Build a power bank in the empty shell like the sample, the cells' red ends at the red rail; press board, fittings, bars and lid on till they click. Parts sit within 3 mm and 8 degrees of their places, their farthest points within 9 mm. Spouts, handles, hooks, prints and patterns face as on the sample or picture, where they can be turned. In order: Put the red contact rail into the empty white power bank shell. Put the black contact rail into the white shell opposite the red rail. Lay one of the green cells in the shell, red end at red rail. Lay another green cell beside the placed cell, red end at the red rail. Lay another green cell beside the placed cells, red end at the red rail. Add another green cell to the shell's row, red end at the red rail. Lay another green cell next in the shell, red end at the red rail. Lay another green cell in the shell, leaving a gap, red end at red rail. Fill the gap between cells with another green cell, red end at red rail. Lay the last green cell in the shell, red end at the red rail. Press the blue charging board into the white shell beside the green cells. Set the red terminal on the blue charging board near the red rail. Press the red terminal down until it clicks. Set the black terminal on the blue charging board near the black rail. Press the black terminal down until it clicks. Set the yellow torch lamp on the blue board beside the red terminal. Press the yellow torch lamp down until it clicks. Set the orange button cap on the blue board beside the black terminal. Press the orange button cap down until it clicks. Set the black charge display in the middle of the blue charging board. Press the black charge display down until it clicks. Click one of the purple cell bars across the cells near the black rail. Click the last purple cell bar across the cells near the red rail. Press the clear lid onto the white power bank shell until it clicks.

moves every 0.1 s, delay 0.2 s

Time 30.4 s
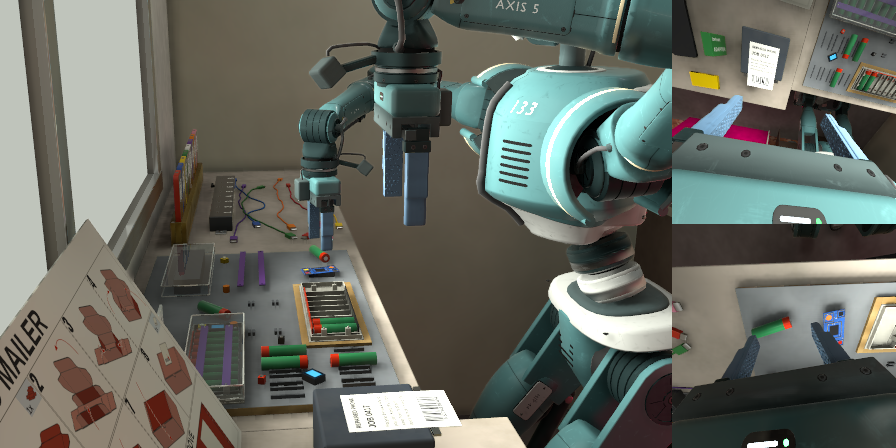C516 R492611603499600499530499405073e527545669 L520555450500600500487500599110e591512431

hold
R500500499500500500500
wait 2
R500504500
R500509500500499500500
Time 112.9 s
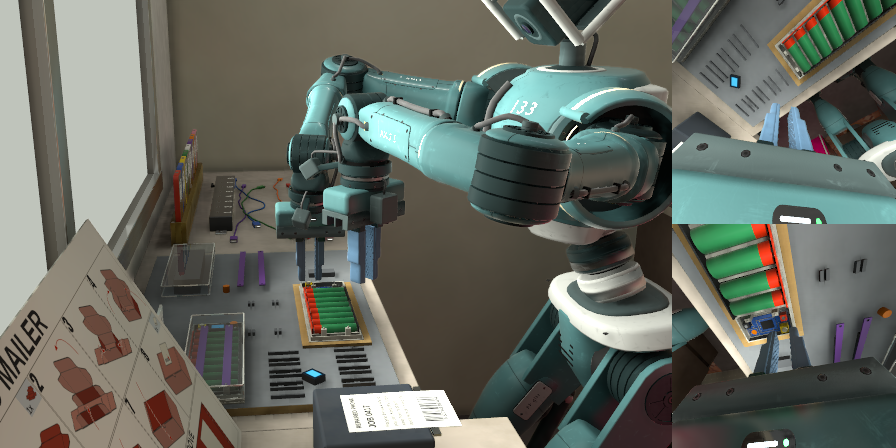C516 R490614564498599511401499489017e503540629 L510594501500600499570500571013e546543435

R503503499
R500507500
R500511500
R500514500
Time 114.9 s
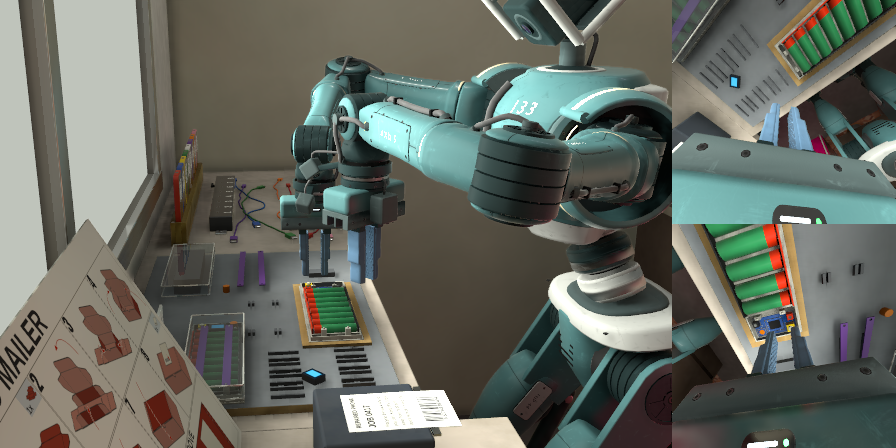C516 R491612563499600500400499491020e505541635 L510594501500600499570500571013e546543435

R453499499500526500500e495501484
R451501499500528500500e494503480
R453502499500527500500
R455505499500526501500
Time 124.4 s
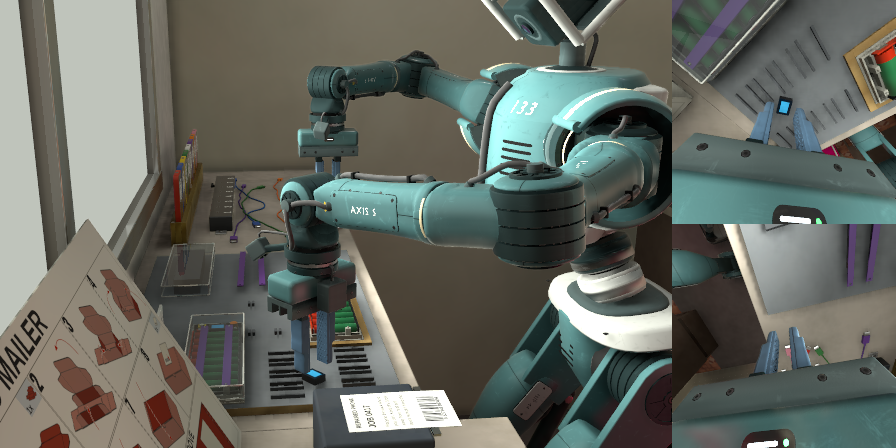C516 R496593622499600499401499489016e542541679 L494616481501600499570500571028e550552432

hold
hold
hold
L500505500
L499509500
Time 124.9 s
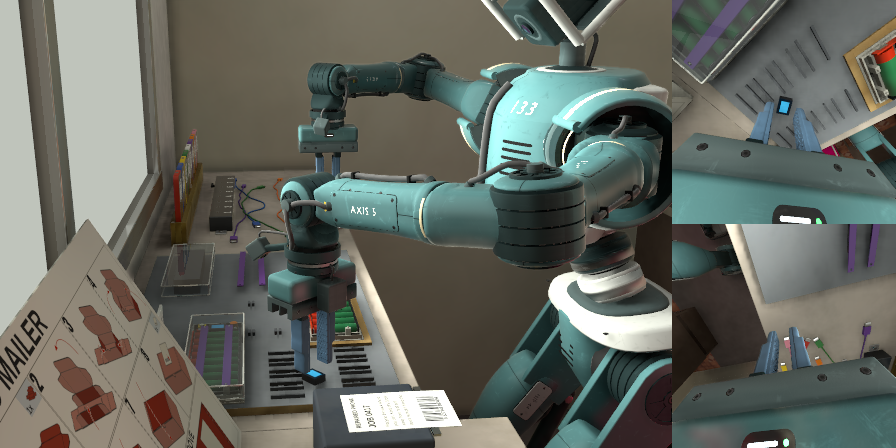C516 R496592625499600499401499489016e546543681 L494616481501600499570500571028e550552432

L499509500
L500506500
L500504500
hold
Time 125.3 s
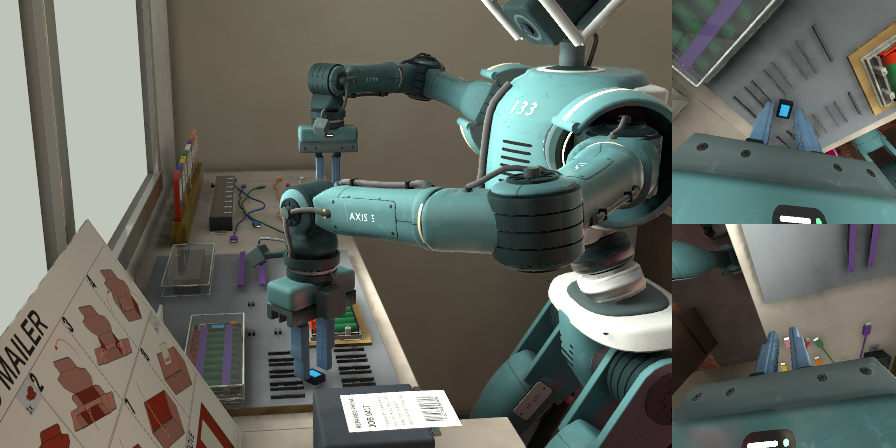C516 R496592625499600499401499489016e546543681 L494619481501600499570500571028e550553432

L500500500
hold
L500500500500499500472
L500500500
hold
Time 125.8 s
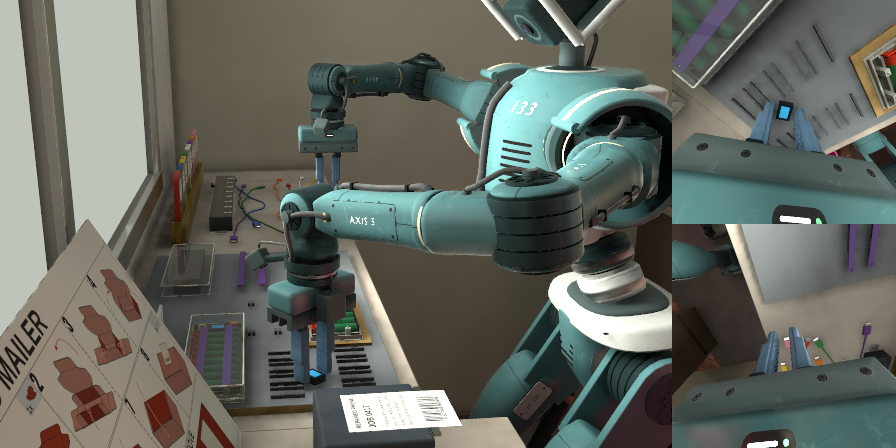C516 R496592625499600499401499489016e546543681 L494619481501600499570500571028e550554432

hold
L500498500
L500490500
Re500501500 L500480502e499489500
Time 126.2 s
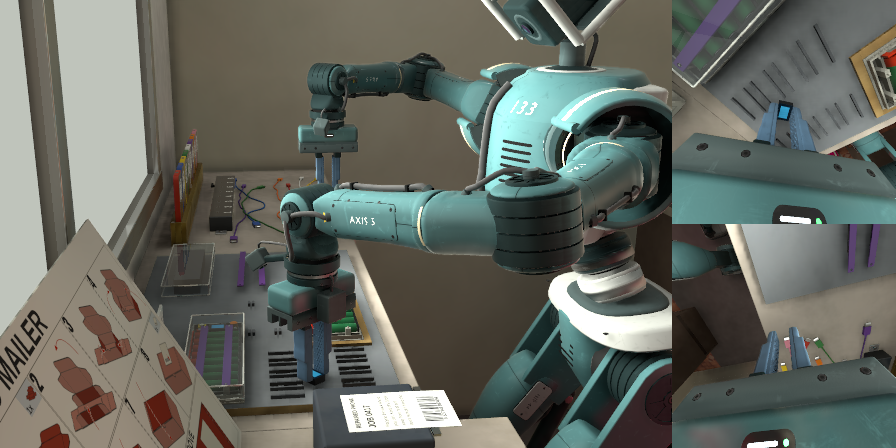C516 R496592625499600499401499489016e546543681 L494619481501600499570500572018e550554432

L500475512500497500500
L501476524500493500500
L501485539500487500500
L501494550500483500500
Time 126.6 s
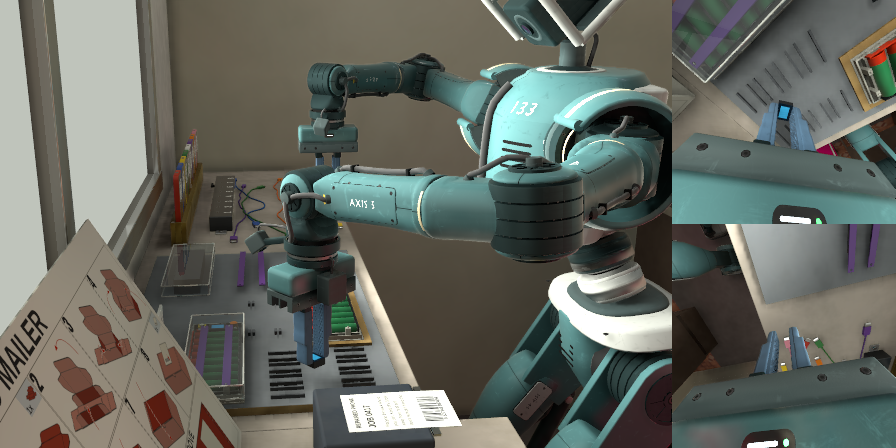C516 R496592625499600499401499489016e546543681 L494612483500600499569500573018e549550433

L502500556500482499500
L502501557500482500500e467497534
L501500557500482500500e468496538
L501500556500482500500e471497539
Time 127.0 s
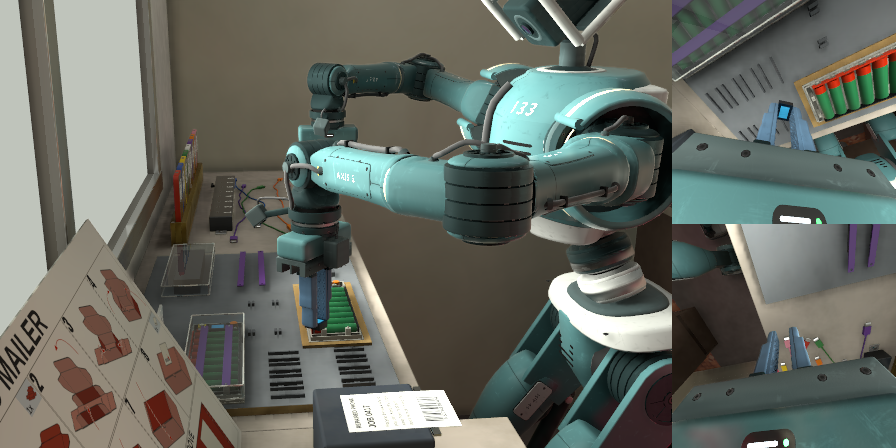C516 R496592625499600499401499489016e546543681 L494609503501600499551501586018e538549442

L502500556501482500500
L502500556501481501500
L501500556500481501500
L501500556500482500500
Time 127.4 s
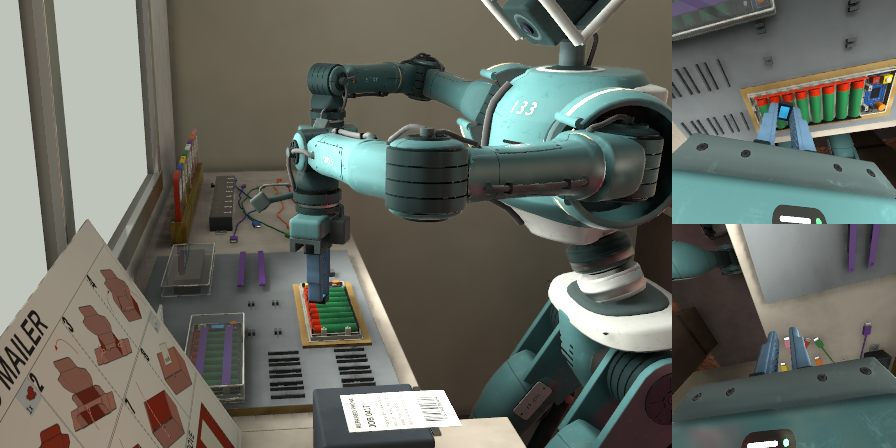C516 R496592625499600499401499489016e546543681 L494609527501600498527501596018e525548459

L501503554501483500500e486501547
L501507549501484500500e490500545
L501509536500488501500e494504534
L501508523500492501500e497504522
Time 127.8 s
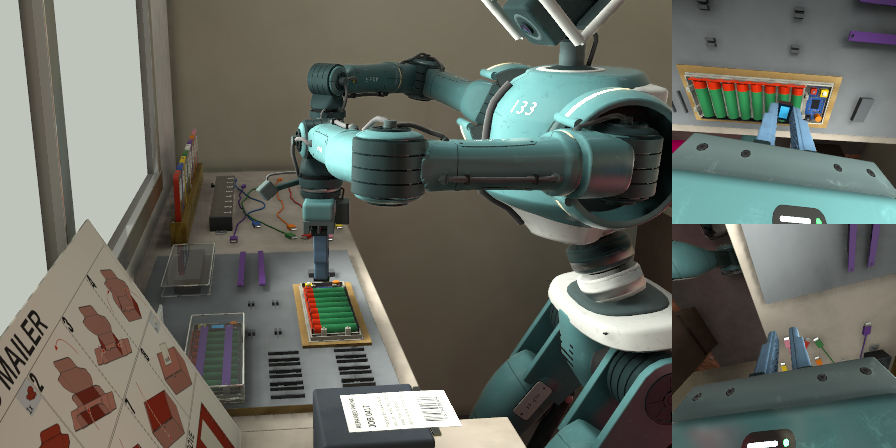C516 R496592625499600499401499489016e546543681 L495609550501600498501502600018e517549479

L500504511e499504509
Le500503501
hold
L500500499
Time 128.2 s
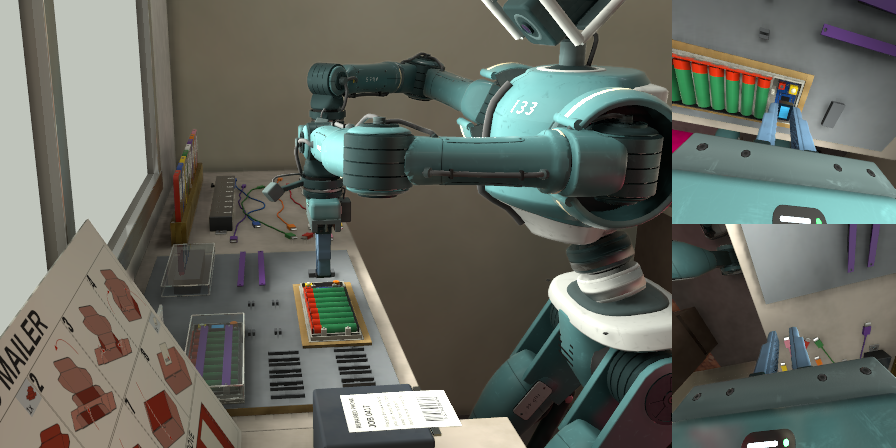C516 R496592625499600499401499489016e546543681 L495612561500600498488502599018e515550490

L500501499
L500505499
L499510499
L499513500
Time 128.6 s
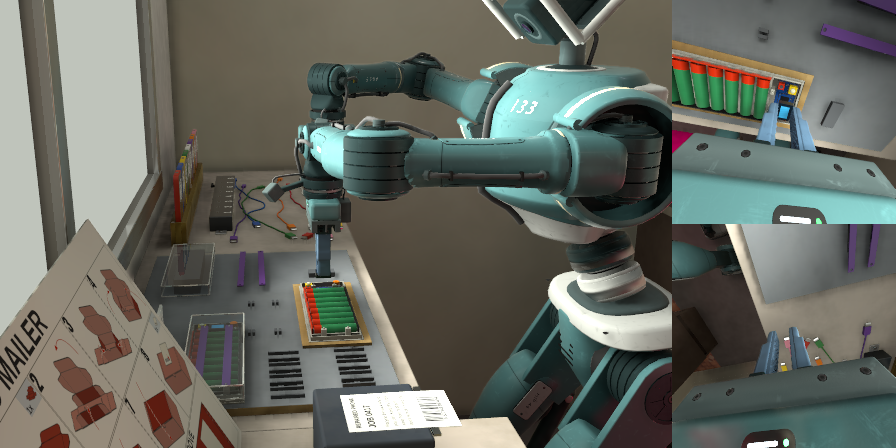C516 R496592625499600499401499489016e546543681 L495612561500600499488501599018e515551490

L500512500
L500509500
L500505500
hold
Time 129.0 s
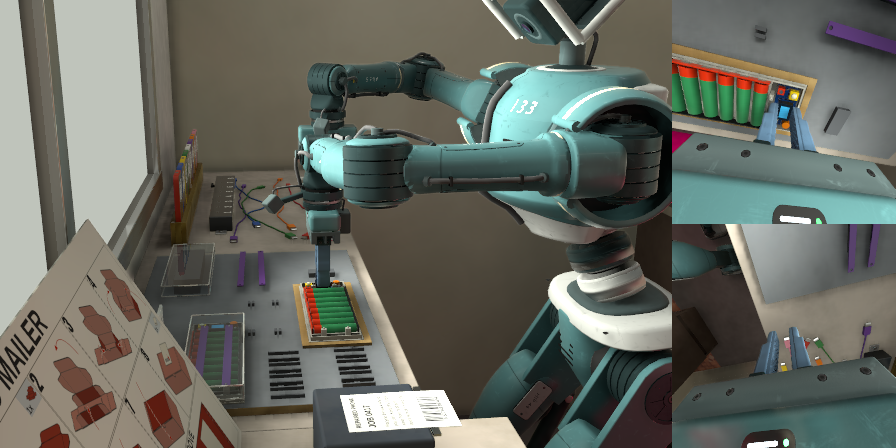C516 R496592625499600499401499489016e546543681 L495617561500600498488502599018e515553490

L500501500
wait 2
L500501500500500500510
L500501500500500500506
hold
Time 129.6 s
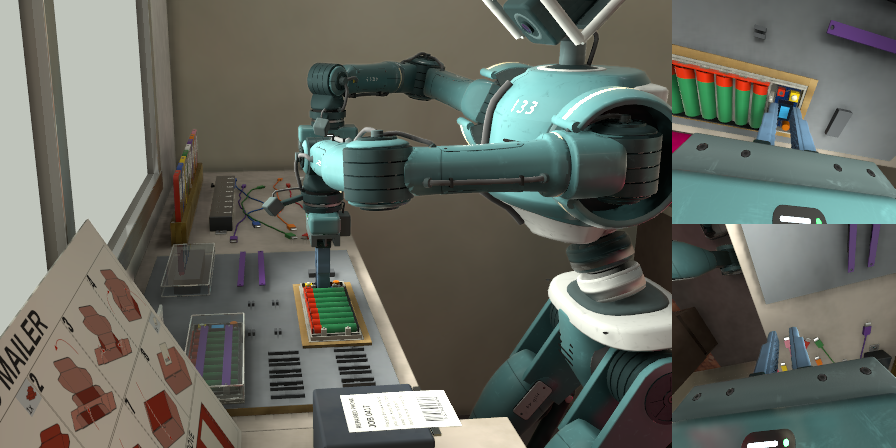C516 R496592625499600499401499489016e546543681 L495618561500600499488501599019e515554490

hold
L500498500
L500495500
L500494505
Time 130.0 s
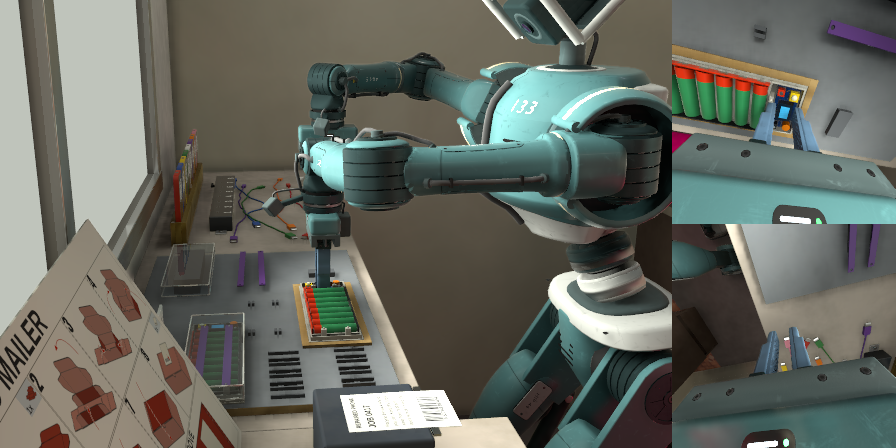C516 R496592625499600499401499489016e546543681 L495618561500600498488501599024e515554490

L499497512
L499500514
L499503508
L499506502e500500502
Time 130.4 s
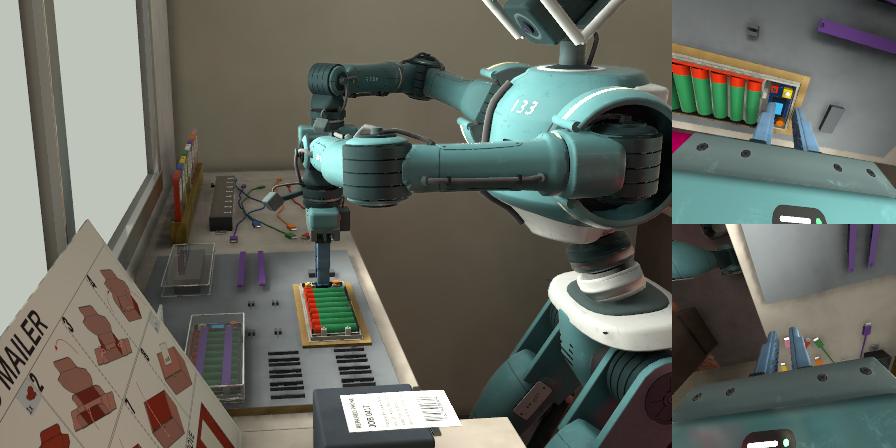C516 R496592625499600499401499489016e546543681 L494617564500600498488501599024e514553492

L500510499e500501500
L500514499
R499501500 L500519499
L500520499
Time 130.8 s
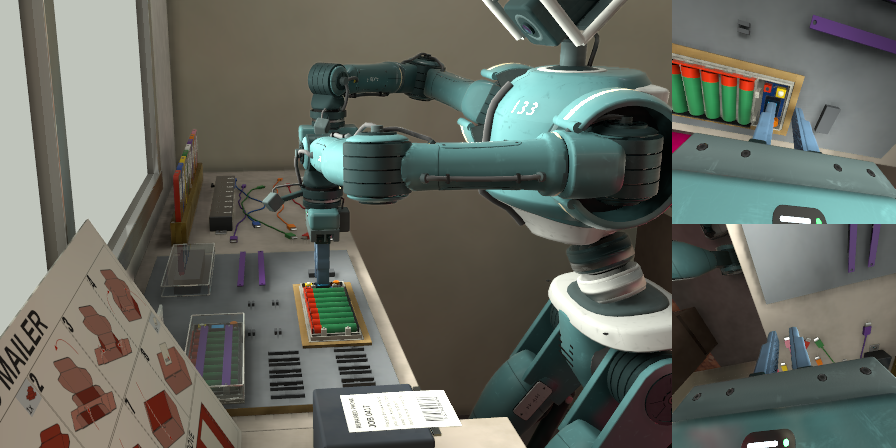C516 R496592625499600499401499489016e546543681 L494617566499600499488501599024e514553494

hold
L500515499
L500505499
L500497499
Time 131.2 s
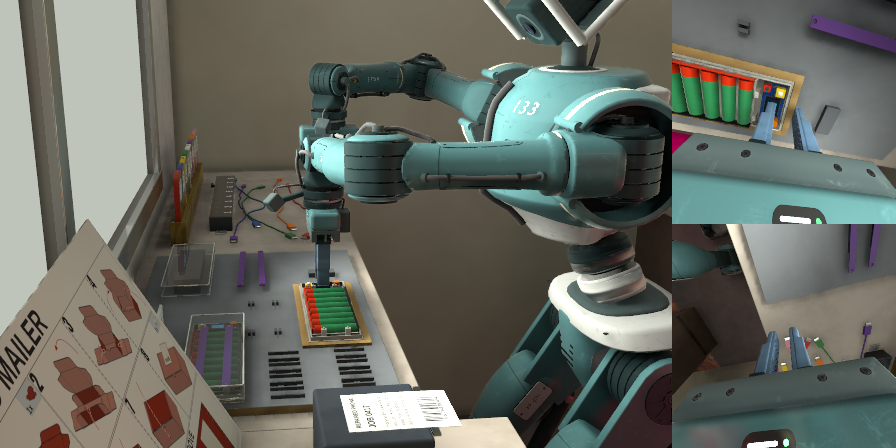C516 R496592625499600499401499489016e546543681 L494618566499600497488502599024e514553495

L500491499
L500489499
hold
hold
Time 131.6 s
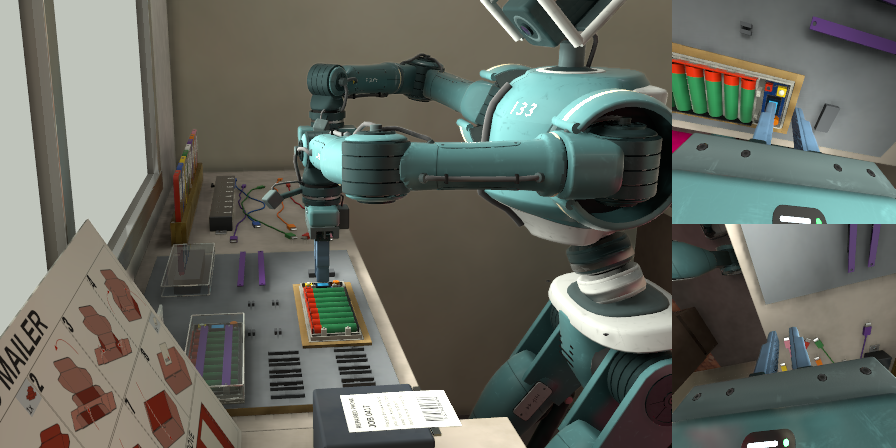C516 R496592625499600499401499489016e546543681 L494615565500600498488502599024e514553494

L500500501
hold
R497502496500500500504 L501491494
R491506488 L503476482
R483510478 L506470467
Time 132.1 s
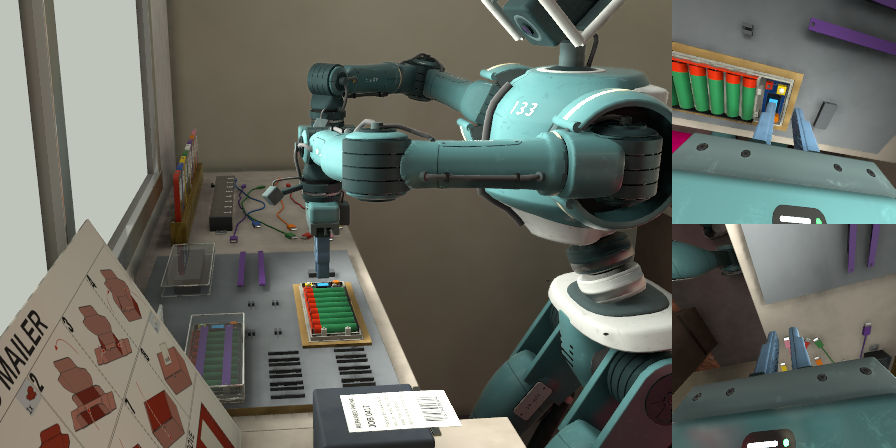C516 R496592625499600499401499489016e546543681 L494615566500600499488501599024e514552494

R475515469e465490478 L509477453e507485454
R471518463e460490472 L511487444e513489445
R470518461 L511491442500500499500e518492444
R470518461 L512491442
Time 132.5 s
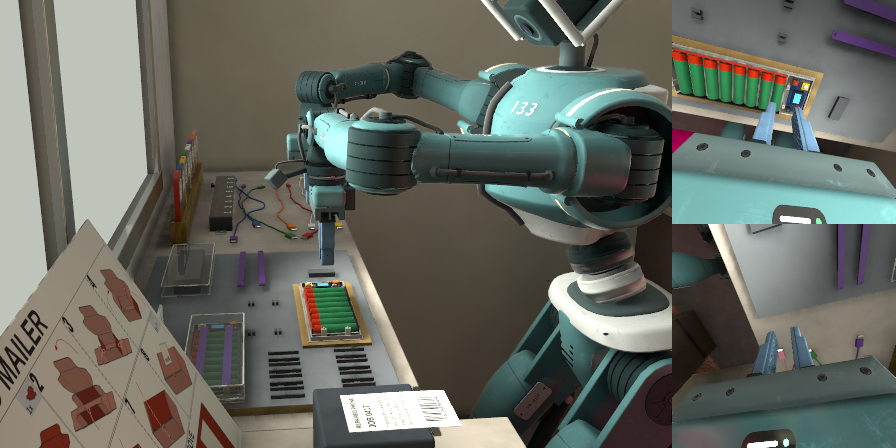C516 R489596617499600499401499489020e536541676 L497605553499600499488501599024e516546481

R469518462 L512491443
R470519462 L512492442
R472521464 L511493442
R477521470 L511493442
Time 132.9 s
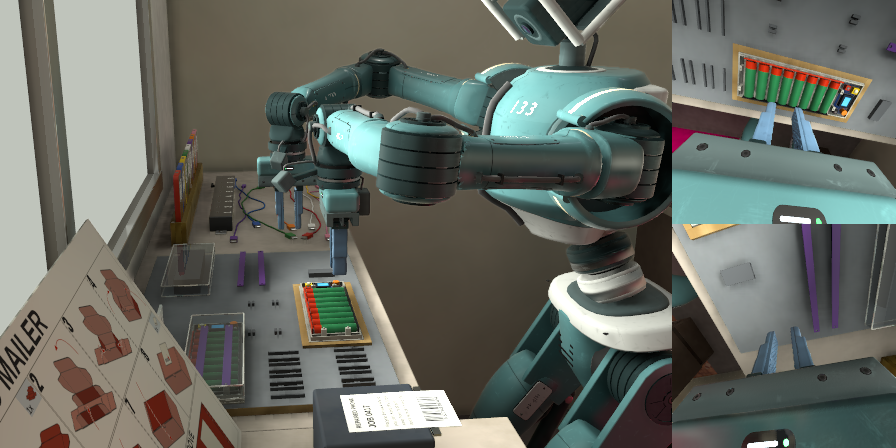C516 R478603602500600500401500489020e520539661 L501601532500600499488501599024e526544457

R484518480 L511493443
R491512489 L511493443e545499463
R496505496 L511494443e548500466
L511494445e547502472
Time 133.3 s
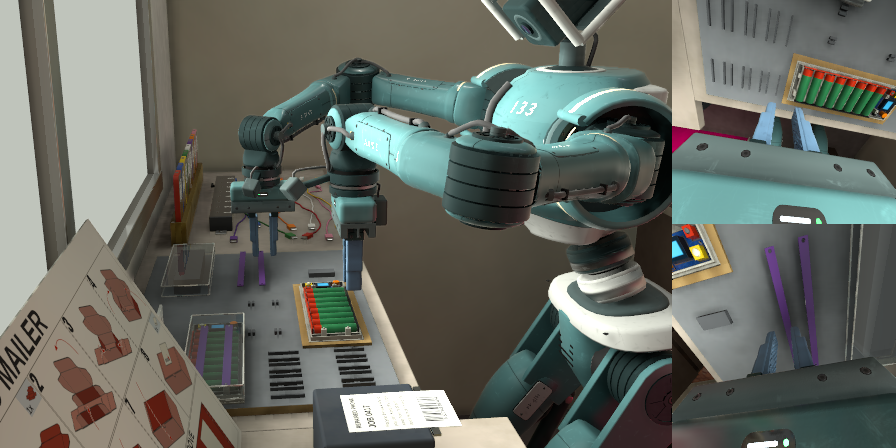C516 R467612588500600500401500489020e510543648 L507597504500600499488501599024e543545438

L511494447
L509495456
R500500500 L506497469
L503498483
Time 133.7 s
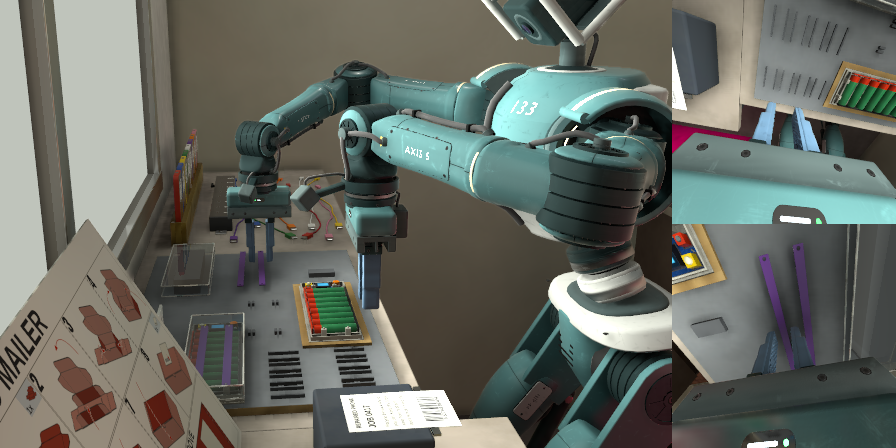C516 R466613587499600499401499489020e509544646 L512595481501600500488501599024e563546426

hold
L500500499
hold
hold
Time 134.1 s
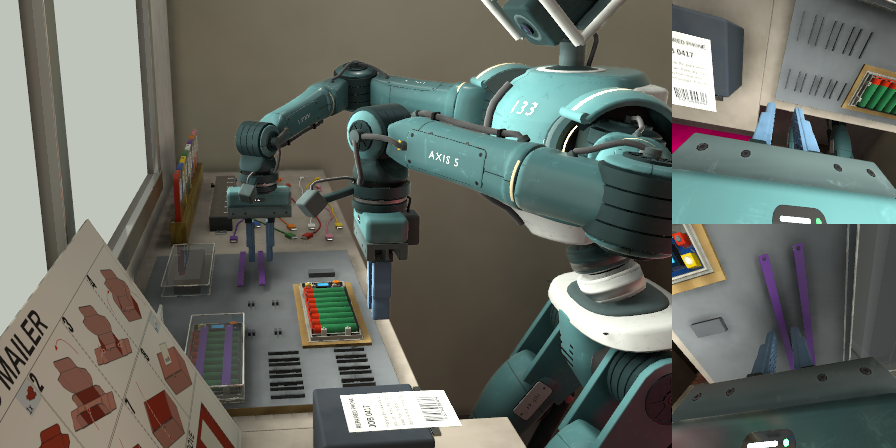C516 R466613587499600499401499489020e509544646 L514594472501600499488501599024e571547423

R500505500
R500509500
R500509500
R500506500
hold
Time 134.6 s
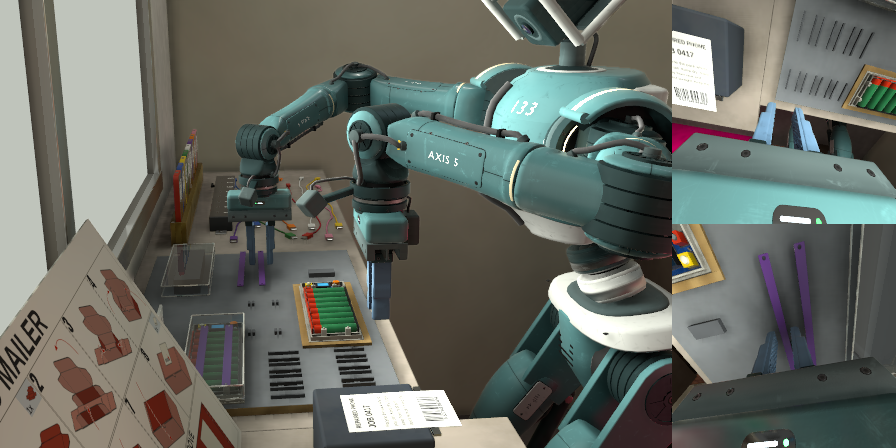C516 R466615587499600499401499489020e509545646 L514594472501600499488501599024e570547423

hold
hold
R500500500500500500480
hold
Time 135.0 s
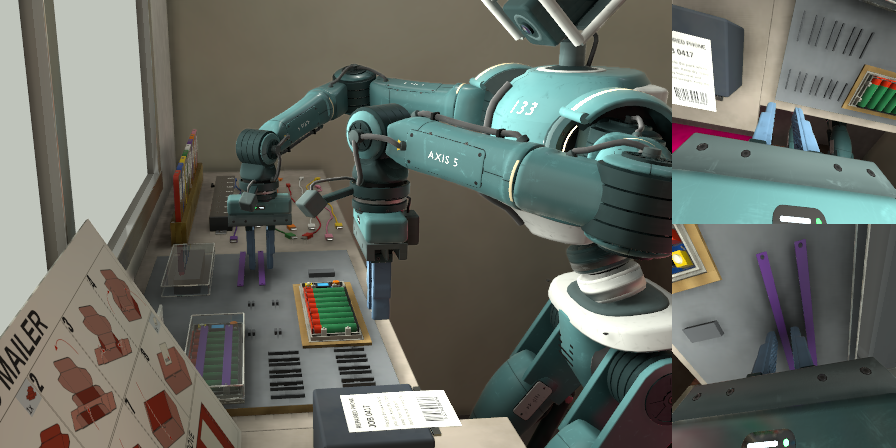C516 R466617587499600499401499489020e509545646 L514594472501600499488501599024e570547423

hold
hold
R500495500
R500487500
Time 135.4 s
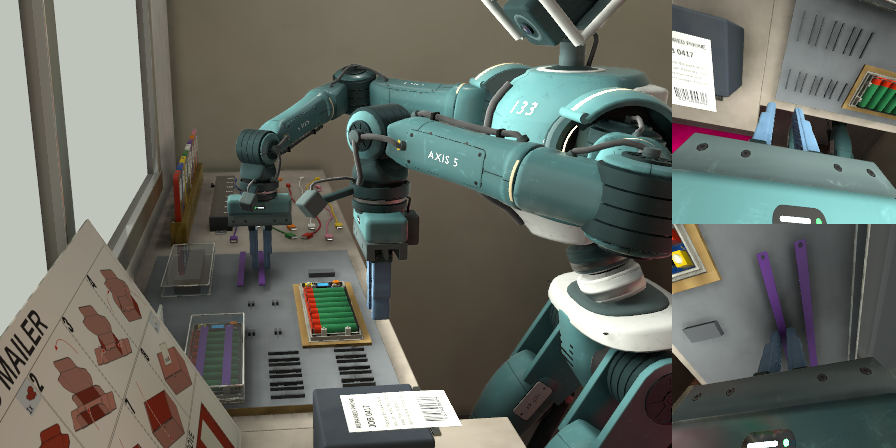C516 R466617587499600499401499489010e509545646 L514594472501600499488501599024e570547423

R503480495
R509477486
R516482475e496486488
R523491464
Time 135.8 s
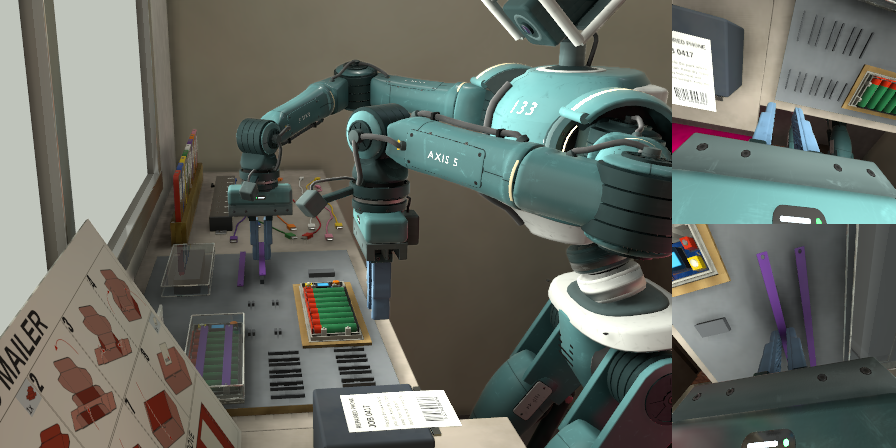C516 R467611585499600499401499489010e509543646 L514594472501600499488501599024e570547423

R528498458
R530500456
R530500456
R529501456
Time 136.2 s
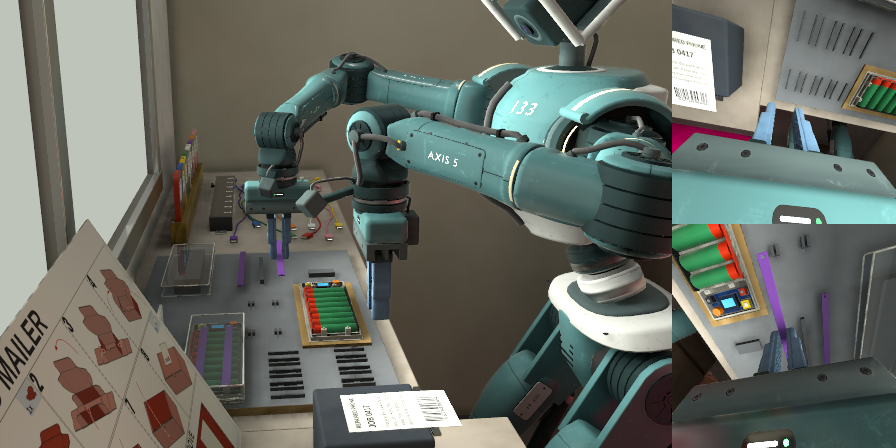C516 R478608570499600500401499489010e507539639 L514594472501600499488501599024e570547423

R529501457
R530500457
R529501457e495496464
R527505459
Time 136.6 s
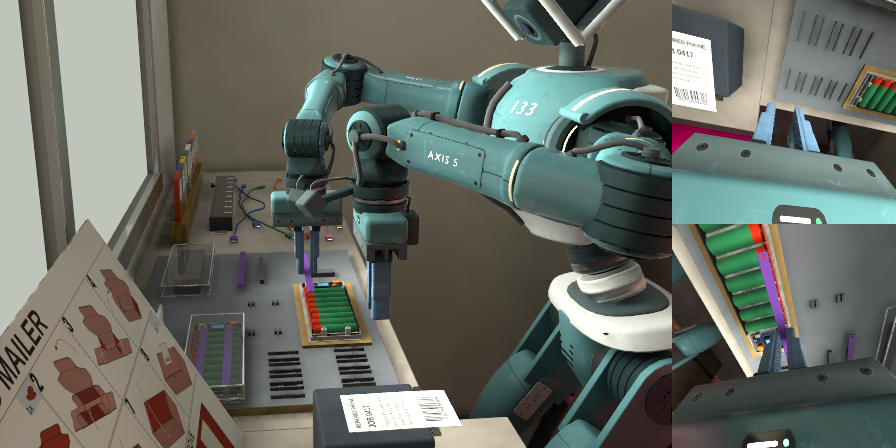C516 R490608552499600500401499489010e503539626 L514594472501600499488501599024e570547423

R522508467
R516509477
R509506487
R503503495
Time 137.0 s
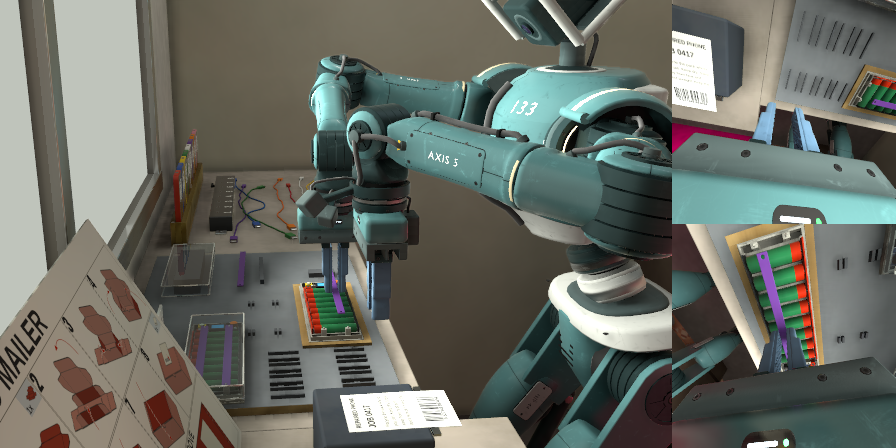C516 R500610538499600500401499489010e501538611 L514594472501600499488501599024e570547423

hold
hold
hold
hold
R500504500
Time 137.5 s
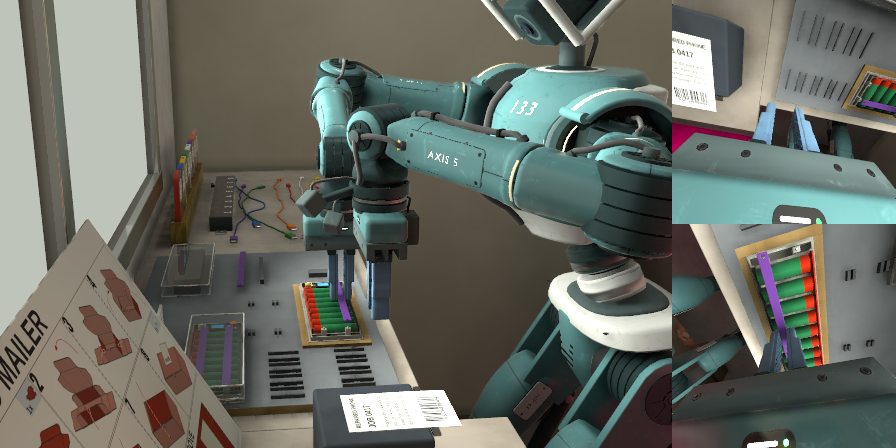C516 R502611535500600500401500489010e501540607 L514594472501600499488501599024e570547423

R500508500
R500508500
R500506500
R500508500
R501512500
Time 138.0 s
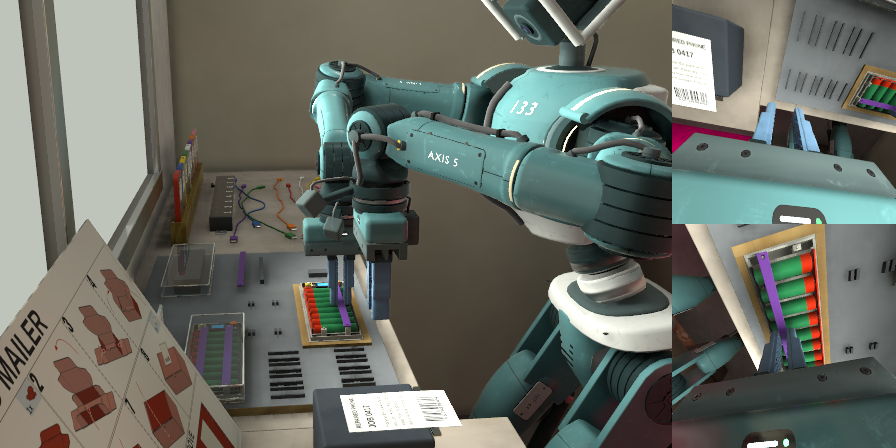C516 R502614535500600500401500489010e501541607 L514594472501600499488501599024e570547423

R500516500
R500519500
hold
R500518500
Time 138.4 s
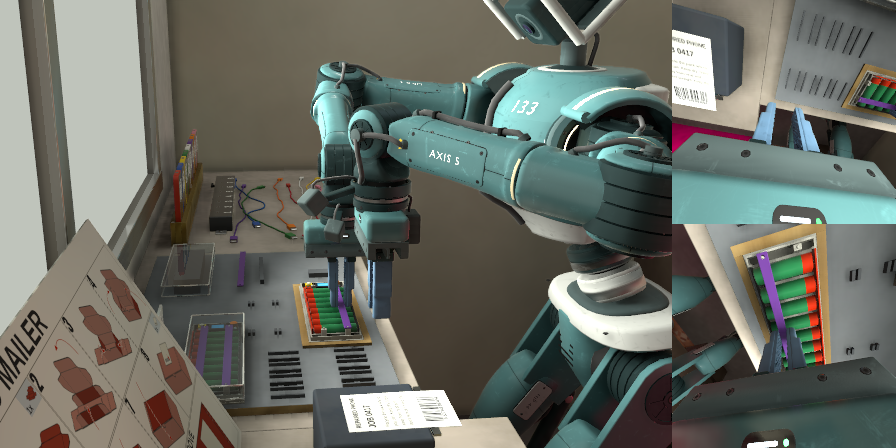C516 R502614535499600500401499489010e501541607 L515593472501600499488501599024e570547423

R500510500
R500502500
R500501500
hold
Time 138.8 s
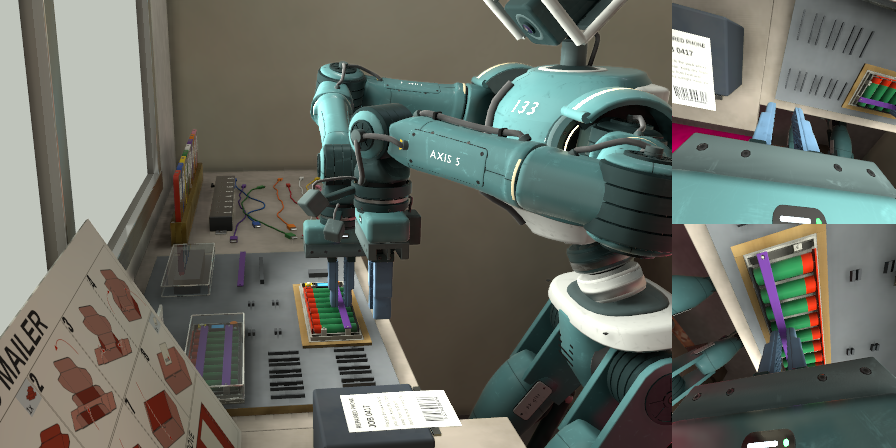C516 R502614535499600499401499489010e501541607 L515594472501600499488501599024e570547423

hold
hold
R500501500500500500510
hold
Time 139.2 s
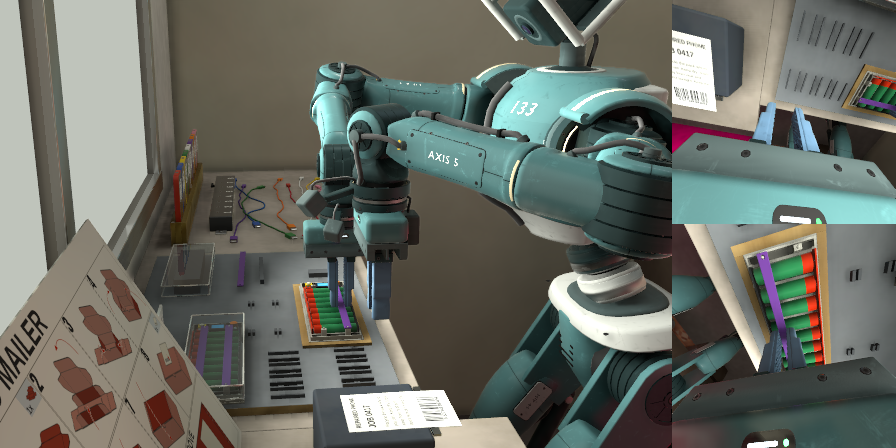C516 R502614535500600500401500489010e501541607 L514594472501600499488501599024e570547423

hold
hold
R501500500
R501497500
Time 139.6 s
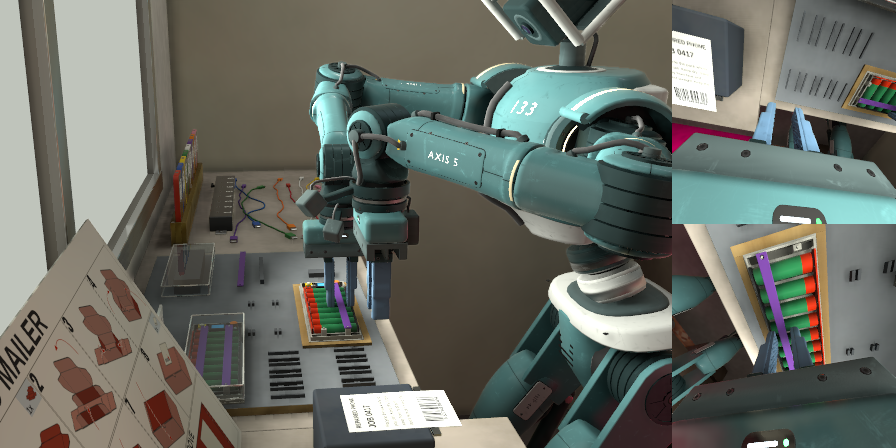C516 R502614535500600500401500489019e501541607 L514594472501600499488501599024e570547423

R499493501
R492490509
R484490519
R474494530
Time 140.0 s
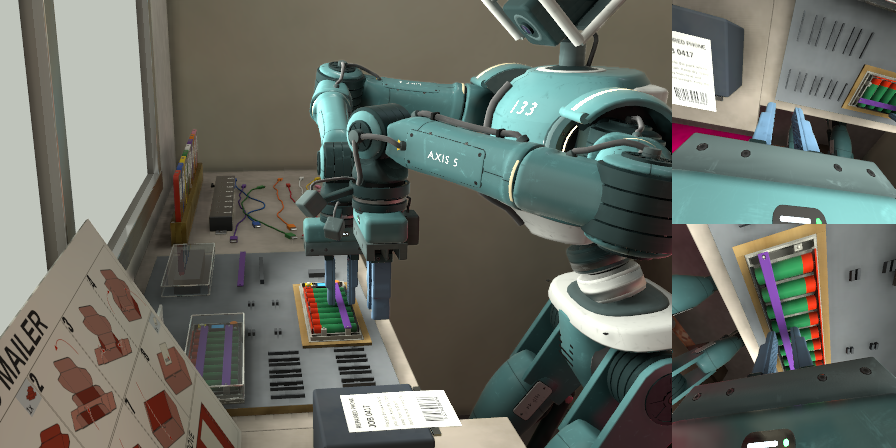C516 R502613535500600500401500489020e501541607 L514594472501600499488501599024e570547423

R466498538
R463500543
R463500543500501500500
R463500543e507500531
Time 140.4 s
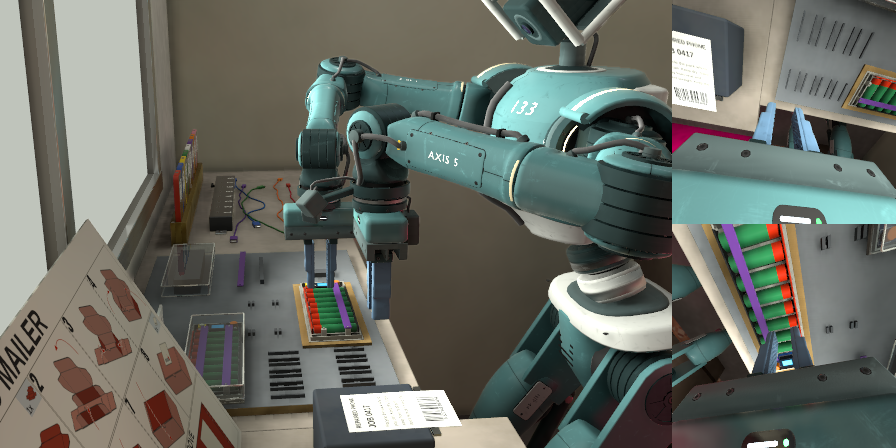C516 R492610546500600499401500489020e502540619 L514594472501600499488501599024e570547423

R463501543
R464500542
R464501542
R465503541500501500500
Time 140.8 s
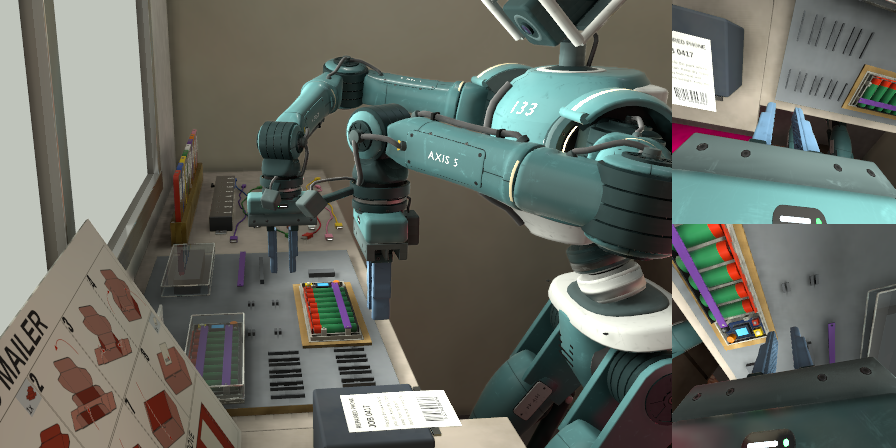C516 R476610564500600499401499490020e504541632 L514594472501600499488501599024e570547423

R468507537
R477509528
R485508517
R493504508
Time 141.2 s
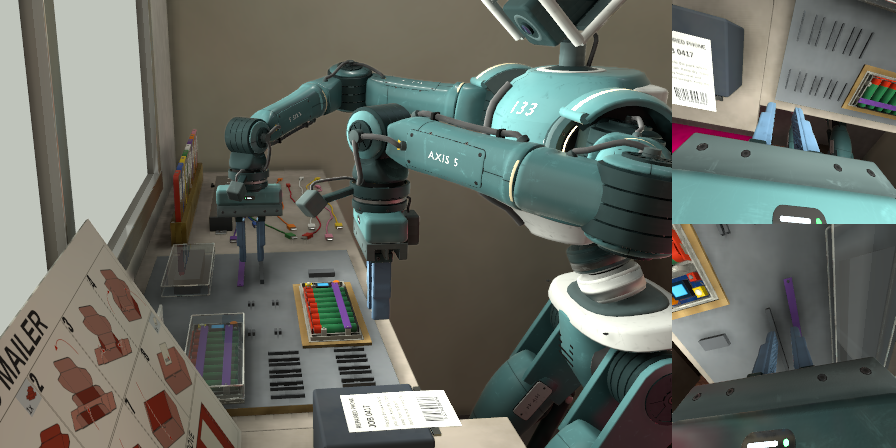C516 R461611581500600498400500491020e506544640 L514594472501600499488501599024e570547423

hold
R500500500
hold
R500501499
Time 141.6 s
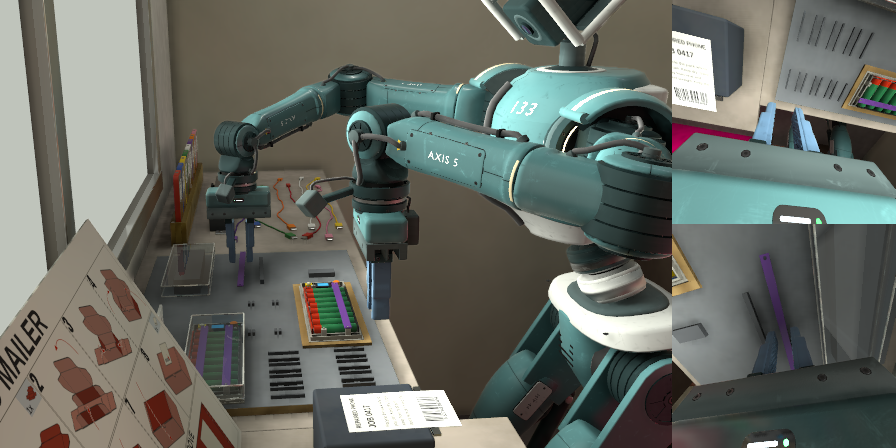C516 R457613586500600499400500491020e507545641 L514594472501600499488501599024e570547423

R500505499
R500509500
R500509500
R500506500
hold
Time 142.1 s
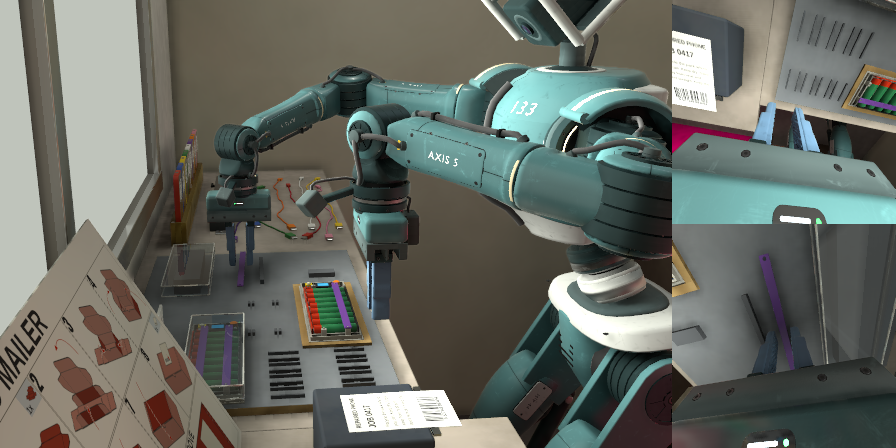C516 R457615585500600499400500491020e506546641 L514594472501600499488501599024e570547423

R500501500
hold
hold
R500500500500500500481
hold
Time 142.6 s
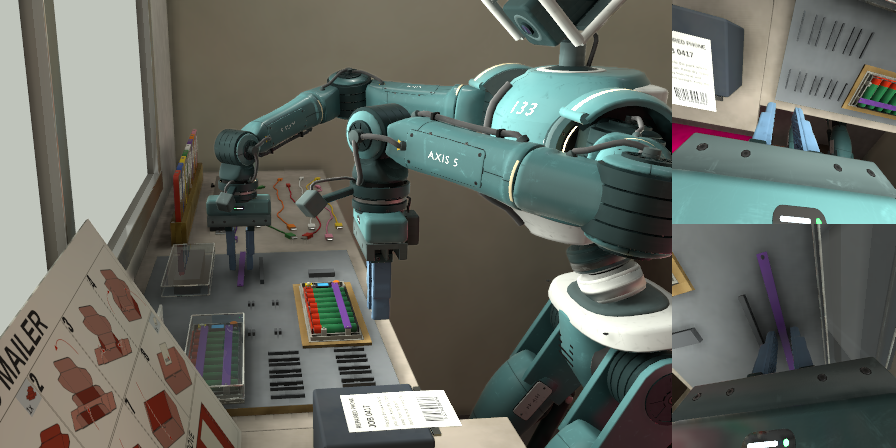C516 R457617585500600499400500491020e506547641 L514594472501600499488501599024e570547423

hold
hold
hold
hold
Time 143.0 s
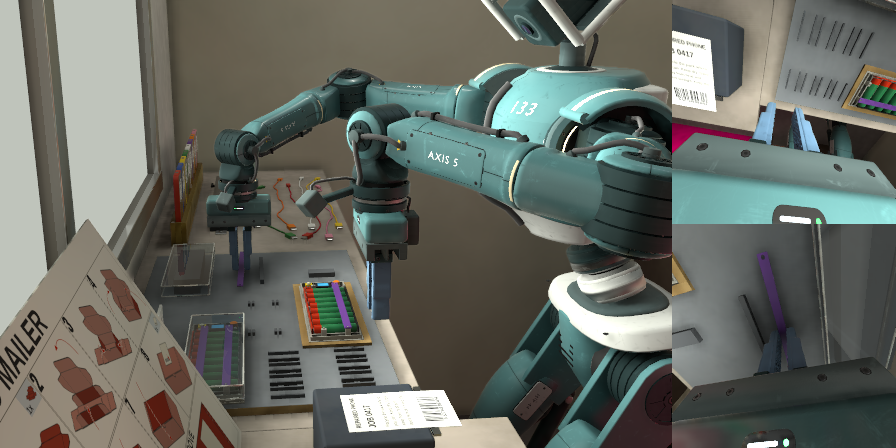C516 R457617585500600499400500491010e506547641 L514594472501600499488501599024e570547423

R500495500
R500487500
R503480495
R509477487
R517482475e498486491
R524491464
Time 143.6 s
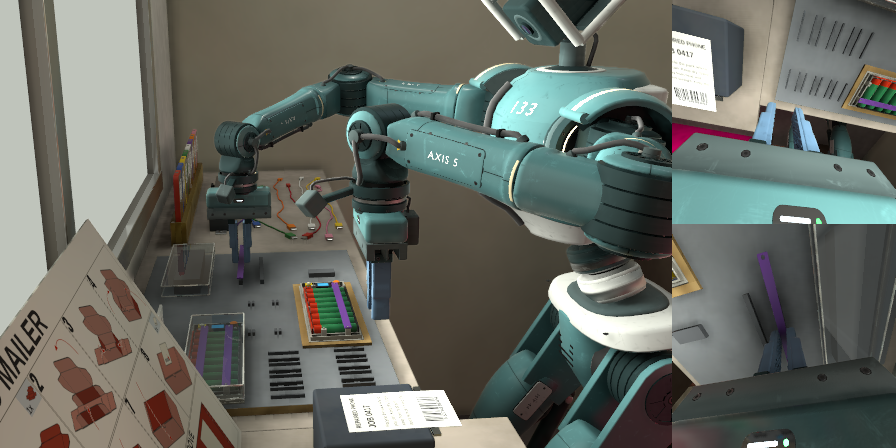C516 R458612585500600499400499491010e507545641 L514594472501600499488501599024e570547423

R528498458
R529500457500499500500
R530501457
R530501456
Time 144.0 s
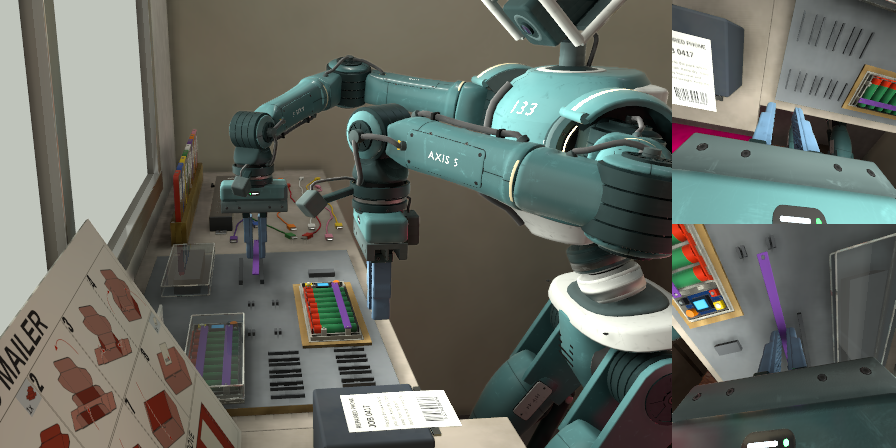C516 R467607571500600499400499491010e505540635 L514594472501600499488501599024e570547423

R529500456
R529500456
R529502458500499500500e496497465
R528505460e498497466
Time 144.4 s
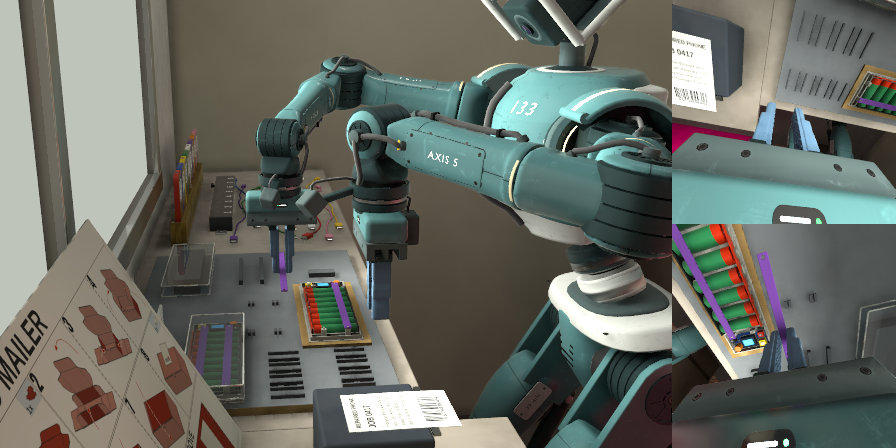C516 R480608553499600499401499490010e502540624 L514594472501600499488501599024e570547423

R523507467
R516508477
R508506487
R503503495
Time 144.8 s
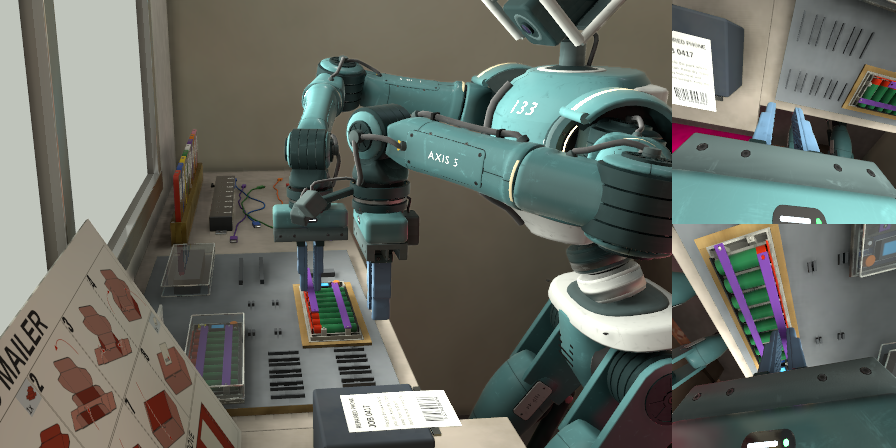C516 R492610537499600500401499489010e501539609 L514594472501600499488501599024e570547423

hold
hold
hold
R499504500
